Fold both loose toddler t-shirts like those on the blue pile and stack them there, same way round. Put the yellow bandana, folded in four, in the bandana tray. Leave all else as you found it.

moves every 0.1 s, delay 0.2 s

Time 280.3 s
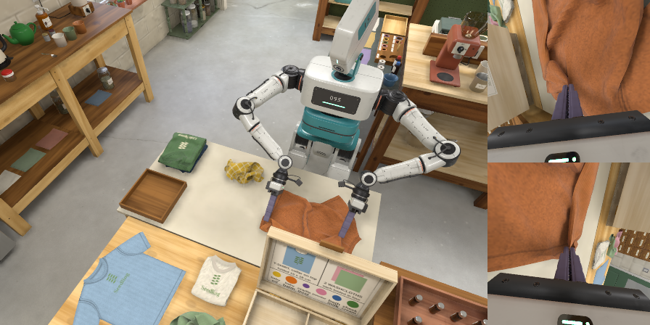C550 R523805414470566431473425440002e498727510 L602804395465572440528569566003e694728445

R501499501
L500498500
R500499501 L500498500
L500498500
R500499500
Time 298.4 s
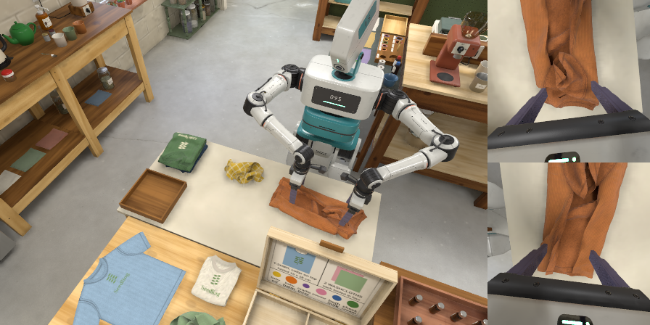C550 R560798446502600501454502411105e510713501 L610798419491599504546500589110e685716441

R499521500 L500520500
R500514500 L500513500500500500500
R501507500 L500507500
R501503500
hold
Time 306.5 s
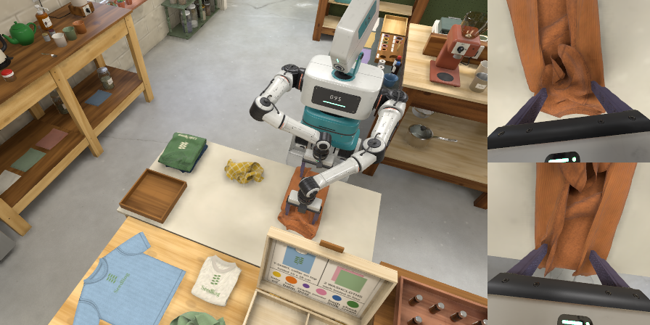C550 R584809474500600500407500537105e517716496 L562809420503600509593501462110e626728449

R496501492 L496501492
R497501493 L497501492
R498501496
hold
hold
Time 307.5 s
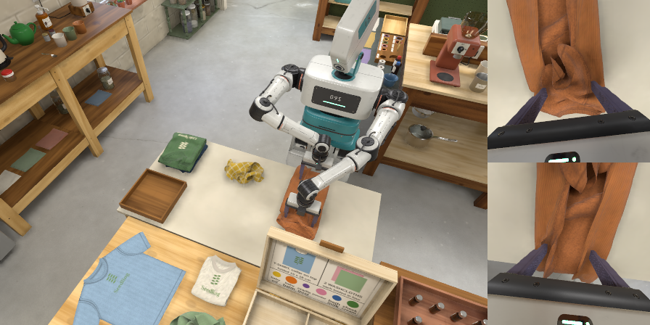C550 R583809471500600500407500537105e517716496 L561809417503600509593500462110e621730452

R500467500499499500497 L501467500501499500500
R499475500498493500500 L504474501502493500497
R497485500496486501500 L508485501504486501500
R494490500494483502500 L514490500506483502497
R491490502494483501500e491488509 L520491500506483501500
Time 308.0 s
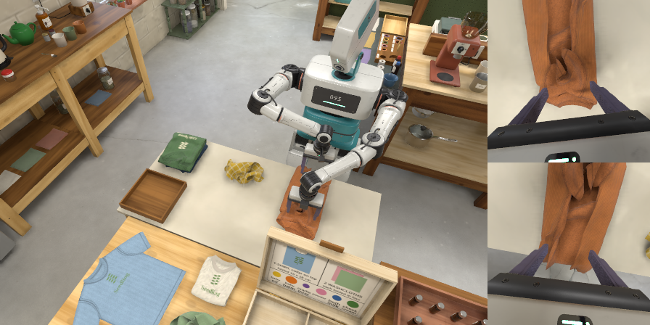C550 R582796471500600498406501533101e515709498 L561796417503600509594500467104e623723450

R489490504494483501500 L525490501505484501500
R487490505494483501500 L528490502505483501500
R487491504494483501500 L530491502506483501500
R486491504495483502500 L530491503506483501500
R485492505495483502500 L529492505506483501500e543494493
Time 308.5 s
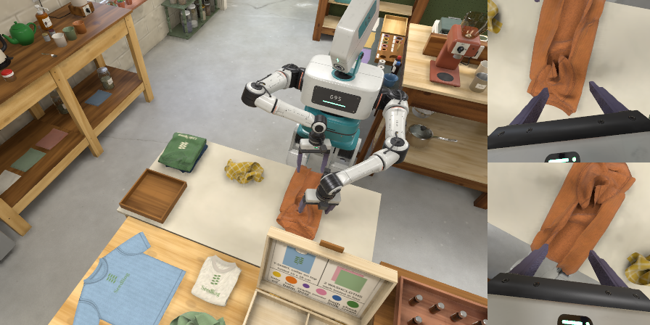C550 R577790473501599485400500498101e508703504 L575790418495598519600505502101e641720442

R486492505494483501500 L528492506506484501500
R487493504494483501500 L523493508506484501500
R487494503494484501500 L518494510505484502500
R489495503494484499500 L514496511504484504500
R491496503494484497500 L511496513504485505500
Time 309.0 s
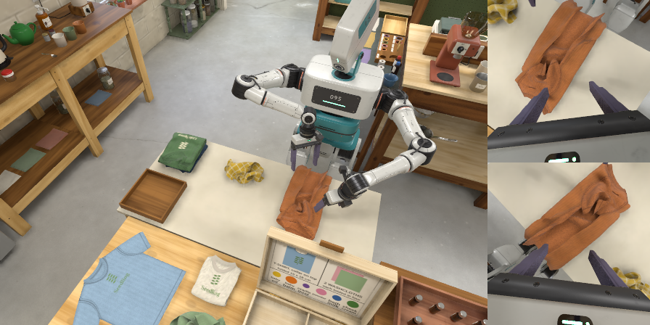C550 R570786475504597476405496469101e498702514 L588786421486596526595506531101e664717439

R491496502493484497500 L511496516503485505500
R492496502493483497500 L511496518503485506500
R492496503493483497500 L512495521503485506500
R492496503494484497500e485506533 L512496523503486506500
R492496503494484497500 L512496525503486506500
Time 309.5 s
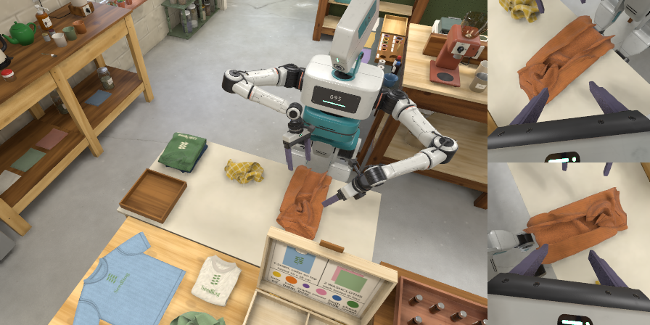C550 R564783476519592466421494439101e486705530 L595783430467591524579512560101e684718441

R492496502493483497500 L513496527503485506500
R491497503493483497500 L513497529503485506500
R491498503494484497500 L512497530503485506500e535500522
R491498503494484497500 L512498532504485506500e534499524
R492498503493484497500 L512498532504486506500
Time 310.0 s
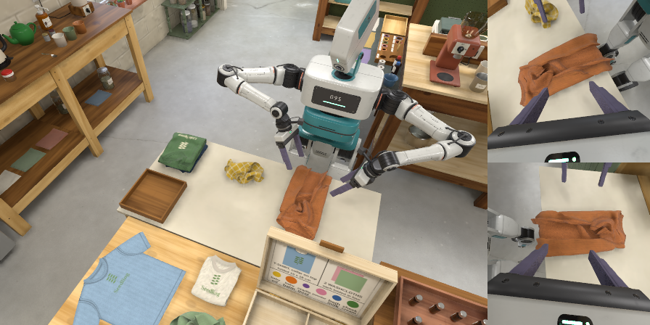C550 R560781478534587463441489420101e479711548 L601781443453586517559517579101e706720450

R494499503494487498500 L509499527503489504500
R495499502496490499500 L506499520502493503500
L503500510501496502500
hold
R500500500500500500500
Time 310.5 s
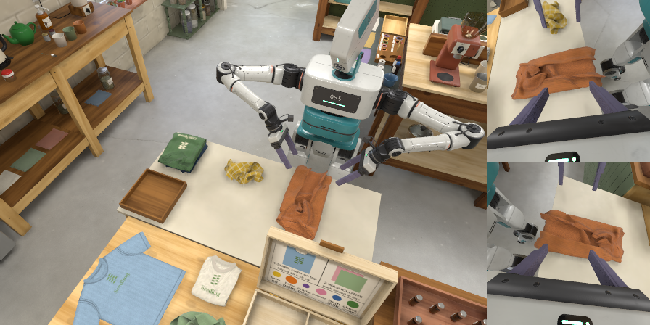C550 R556780479547581465462483409101e476715560 L606780458442581509538518591101e720720462

hold
hold
B499500500
B491500500
B476500500
B461500500
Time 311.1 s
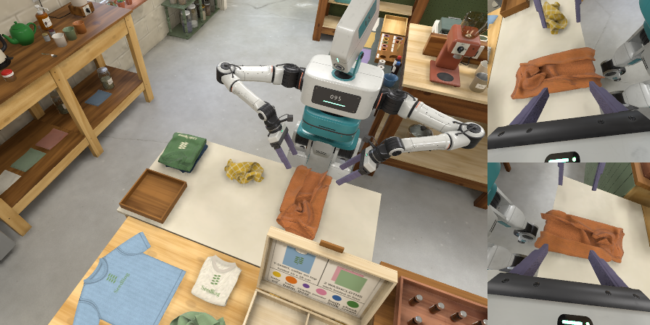C550 R556780479548581465463483409101e476715561 L607780459441580508537518591101e721721463

B451500500
B449500500
L500500500 B455500500
B467500500
B482500500
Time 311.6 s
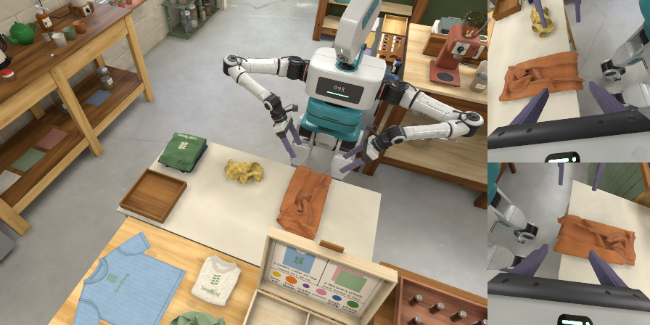C550 R564780498548581466463483409101e485715579 L615780478441580508537518591101e729721482

hold
hold
hold
hold
hold
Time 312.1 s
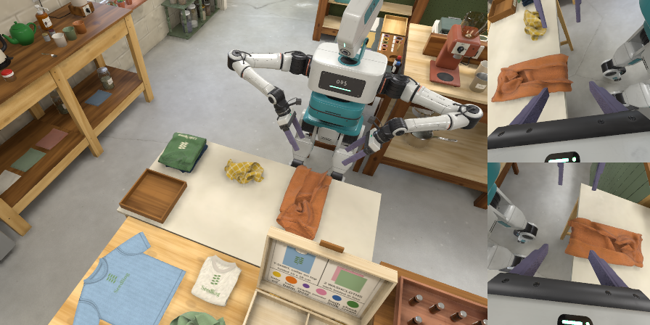C550 R568780507548581465463482409101e488715588 L619780486441580508536518591101e733721490

hold
hold
R500497500 L500497500
R500490500e500491500 L500490500e500491500
R500482500e500482500 L500482500e500482500
R500477500e500478500 L500477500e500478500
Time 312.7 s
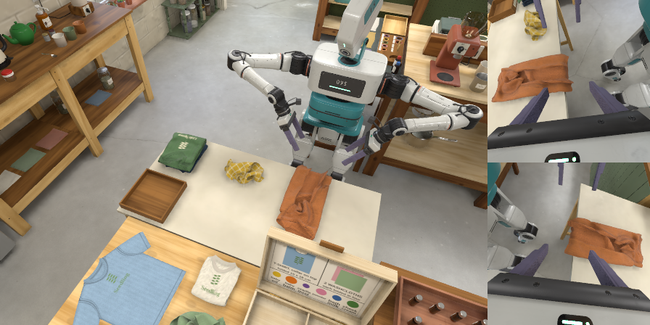C550 R567779507548581466463483409101e488715588 L619779486441580508537518591101e733721490

R500475500e500478501 L500475500e500478500
R500479500e500481500 L500479500e500481500
R500482500e500481500 L500482500e500481500
R500485500e500482500 L500485500e500482500
R500491500e500486499 L500490500e500486500
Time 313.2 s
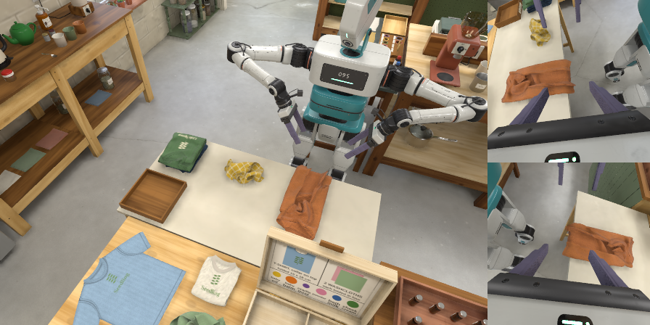C550 R568767507548581465463483409101e488705588 L619767486441580508537518591101e733710490

L500497500
R500500500
hold
hold
R499502497497499500500 L498502498498501503500
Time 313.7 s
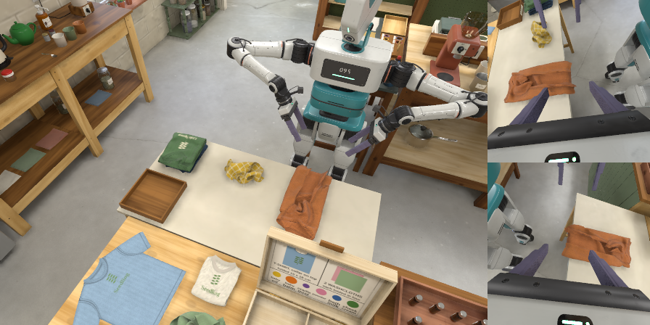C550 R568764507548581465463483409101e488699588 L619764486441580508537518591101e733704490

R498505494493499499500 L496505495495501506500
R497509492488498498500 L494509493493502509500
R497511491485497498500 L494511492491503511500
R497514491484497498500 L494513493490503512500
R498515493484497498500 L495515494490503512500
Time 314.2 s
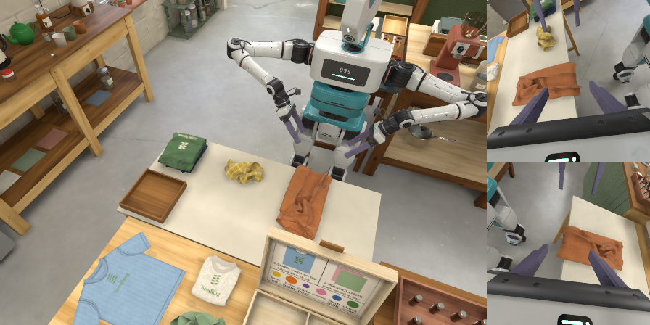C550 R567767504550575457465471411101e488702591 L617767484433574503537529588101e735706492

R498516495483497498500 L496516496490503513500
R498517497484498499500 L498517497489502512500
R498517498486499501500 L500517498489501509500
R499516500487499503500 L501516499489501507500
R500513502489499503500 L501514501490501505500
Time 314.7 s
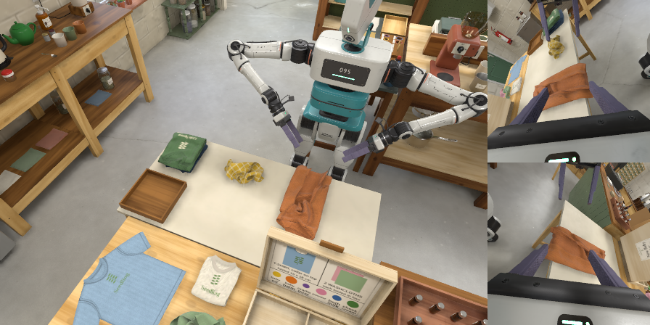C550 R566776501555557439469447421101e488709599 L614776481418557494532554578101e739710498

R500510502492499503500 L501510502492500504500
R500509502494500503500 L501508501494500503500
R500508502495500502500 L501508502495501502500
R500508503495500502500 L500508503495501502500
R500508503494500502500 L501508503495500502500
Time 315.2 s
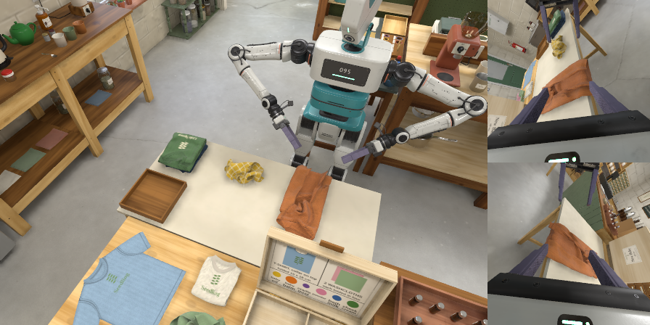C550 R566781502553549431473433431101e490717603 L615781482414549487527567569101e740716501

R501509503494500502500 L502509503494500502500
R501509503494500502500 L503510502494500503500
R500509503494500502500 L503510502494500503500
R500510503494499502500 L503510502494500503500
R501510503495499502500 L502510502494500502500
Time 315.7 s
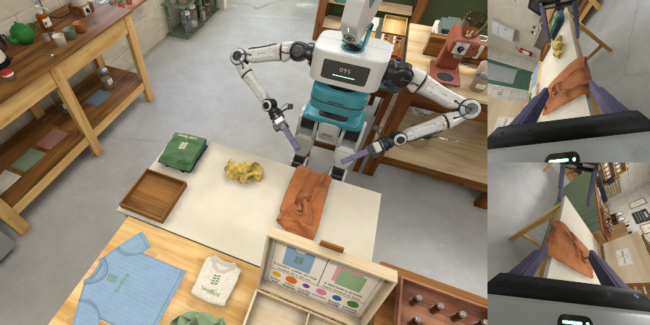C550 R566786503552543426475425439101e493725609 L616786483412544483525575562101e742725508

R501512504492500503500 L502513503492500503500
R502516505488500504500 L503516504489501505500
R501521506486500505500 L504520505487500507500
R501522504485500506500 L502522504485500507500
R502522503485500506500 L500522504485500506500
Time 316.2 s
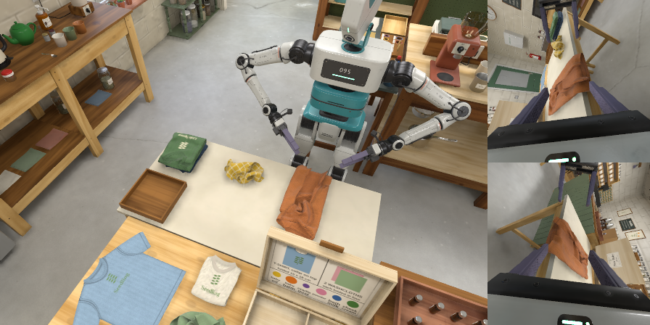C550 R566794505551532420481414453101e500737618 L617794485408533477519586547101e743737520

R503521502485500506500 L498521504485500506500
R504520501485501507500 L497520504485500506500
R506520500485501507500 L496519504485500506500
R506516500487500506500 L496516504487500505500
R505511499490500504500 L496512503490500504500
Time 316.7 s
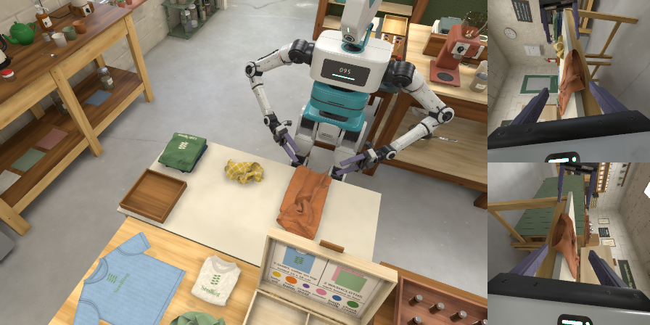C550 R568805507547514413492402480101e512752623 L617805487405513470508598520101e738752532

R503507499494500502500 L497507502493500502500
hold
hold
R500500500
L501501500
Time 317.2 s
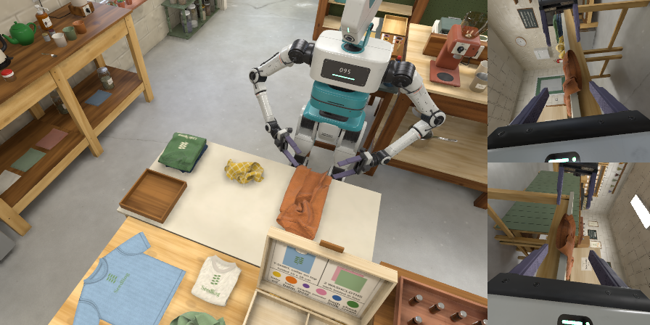C550 R570810507547504412497400494101e518759621 L615809488405504469502600506101e732759534

R501501498e498498496 L499501499e498499496
R502501495e498500492 L495502498e496501494
R503502491e499503490 L491502496e494504492
R505504487500500501500e499505487 L487503495e492506490
R506503485e498505484 L485503493e490506488
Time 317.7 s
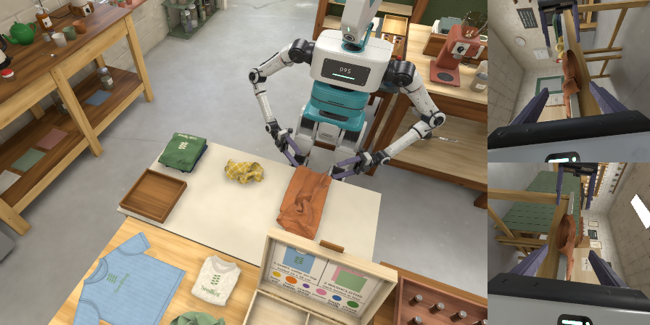C550 R570810505547504412497400493101e517759619 L614810488405505469503600506101e731759532

R505502484e498505484 L485502492e490506487
R505502484e498505484 L485501492e490505487
R505501484e498504483 L485501492e490504487
R505500484e498503483 L486500491e490503486
R504500484e498503483 L486500491e490503486
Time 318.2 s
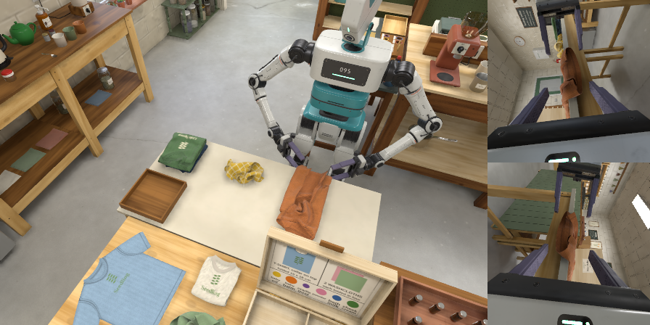C550 R573811497547504412498400494101e517762611 L607811484405504469503600506101e726762526

R504497487e497501487 L488497493e493502489
R503493492e496498493 L492492497e498499493
R503489499e494495500 L497489502e504495496
R503487505e493492504 L501487506e507493497
R503488508e494493506 L503488507e508493499
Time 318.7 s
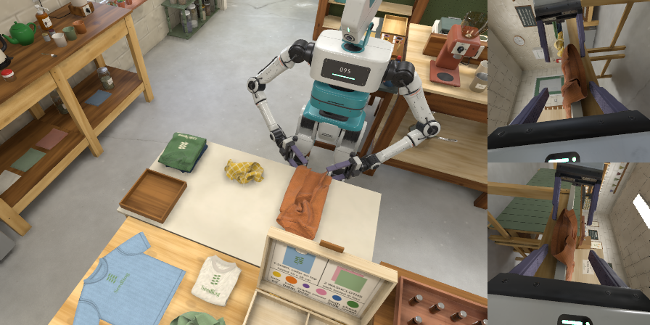C550 R576809490547505412498400494101e515763604 L600809480405505469503600506101e722763520

R503492508 L504492507e507495501
R502495505 L502495505
L501498502
hold
R500500500
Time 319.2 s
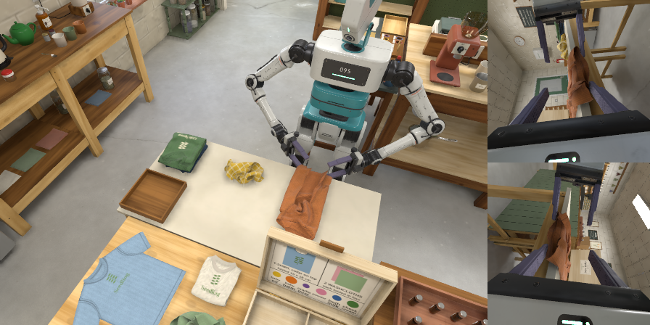C550 R577805493547505412498400493101e513760606 L601805484405505469503600506101e726760520

hold
R500500500500500500497 L500500500500500500497
R500501500 L500501501
R501502501 L500502501
R501503502 L501503502
R501503502500500500497 L501503502500500500497
R501503502 L501503502
R501503502500500500497 L501503502500500500497
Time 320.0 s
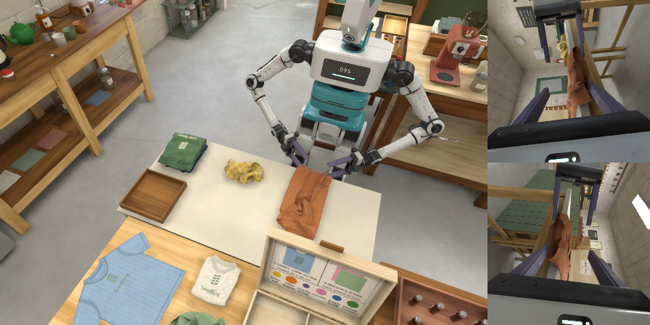C550 R577805494547505412498400493098e513760607 L601805484405505469503600506098e726760520

L500503501
R500501501500500500497 L500501501500500500497
L500500500
R500501500500500500497 L500500500500500500497
hold
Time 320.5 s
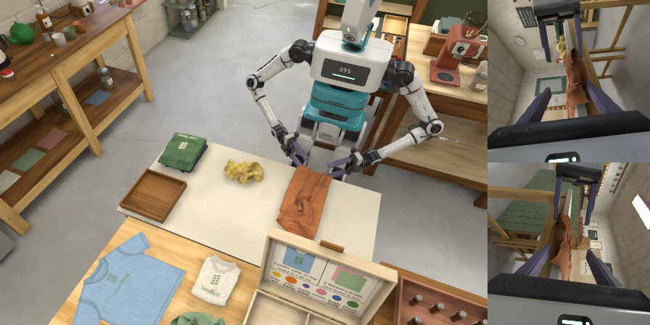C550 R577806494547505412498400494089e514760607 L601807485405505469503600506089e725760520

R500500500500500500497 L500500500500500500497
hold
R500500500500500500497 L500500500500500500497
hold
R500500500500500500497 L500500500500500500497
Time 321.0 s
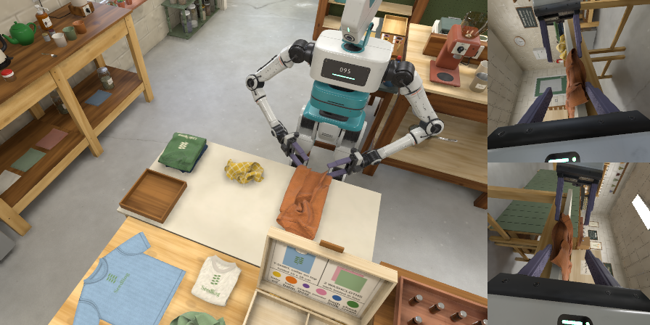C550 R577807495547505412498400494083e514761607 L602807485405505469503600506083e725760520

hold
R500500500500500500497 L500500500500500500497
hold
R500500500500500500497 L500500500500500500497
hold
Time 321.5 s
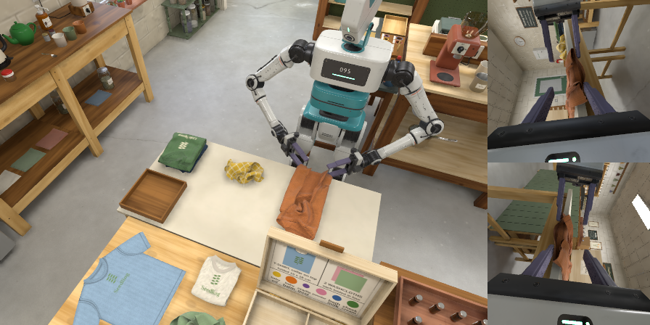C550 R577807495547505412498400494074e514761607 L602807485405505469503600506074e725760520

R500500500500500500497 L500500500500500500497
hold
R500500500500500500497 L500500500500500500497
hold
R500500500500500500497 L500500500500500500497
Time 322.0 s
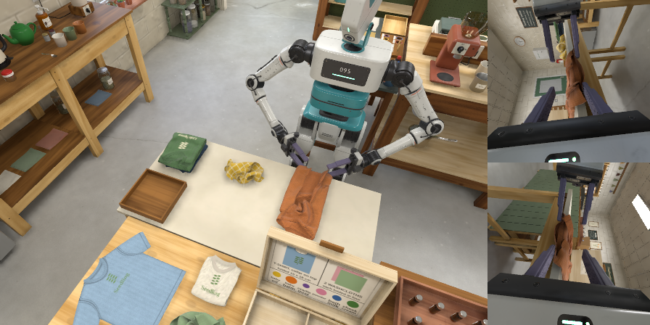C550 R577807495547505412498400494068e514761607 L602807485405505469503600506068e725760520

hold
R500500500500500500497 L500500500500500500497
hold
R500500500500500500497 L500500500500500500497
hold
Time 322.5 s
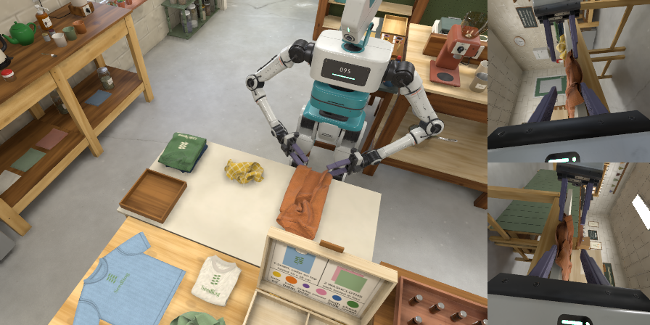C550 R577807495547505412498400494059e514761607 L602807485405505469503600506059e725760520

R500500500500500500497 L500500500500500500497
hold
R500500500500500500497 L500500500500500500497
hold
hold
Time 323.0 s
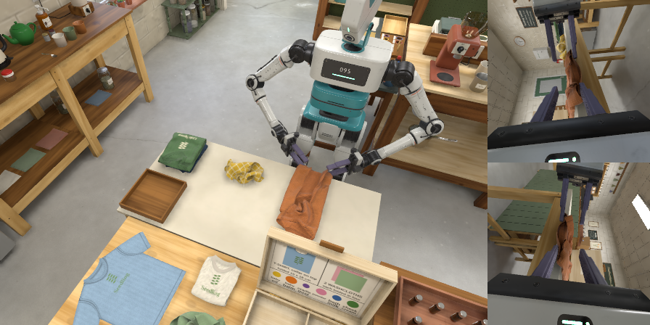C550 R577807495547505412498400494053e514761607 L602807485405505469503600506053e725760520

hold
R499501497 L499501497
R498502495 L498502495
hold
R500501499
hold
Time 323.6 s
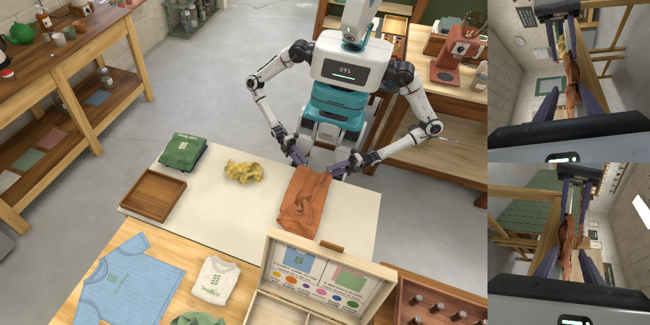C550 R577807493547505412498400494050e514761606 L601807484405505469503600506050e725761520

hold
R499500500500500500497 L500501500500500500497
R499501500 L500502500
R500502500 L500502500
R500502500500500500497 L500502500
R500502500 L500502500500500500497
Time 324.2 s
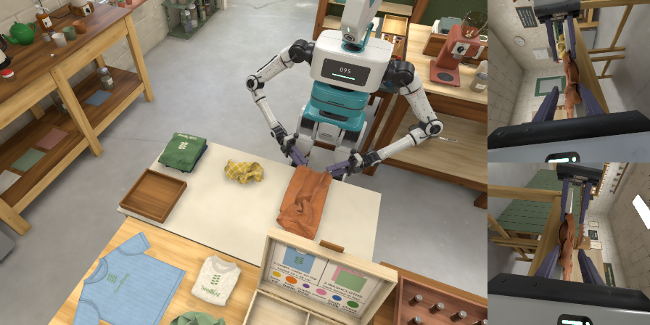C550 R577808493547505412498400494047e514761605 L601808484405505469503600506050e724761519

R500502500500500500497 L500502500
L500501500500500500497
R500500500500500500497
L500500500500500500497
R500500500500500500497
